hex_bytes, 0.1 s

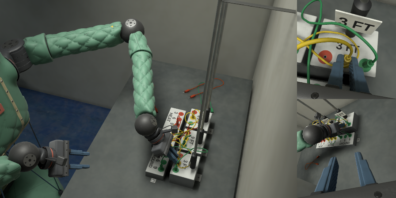R -197 942 719, 74 55 37, 6 50 -86, 31. L 132 1162 899, 61 76 -20, -31 0 -95, 11. Base. Camera 1249, 1 68 74, 100 -1 0

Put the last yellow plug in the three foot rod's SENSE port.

800800800800800800B8F8017FB8008027F7801FEC800800800
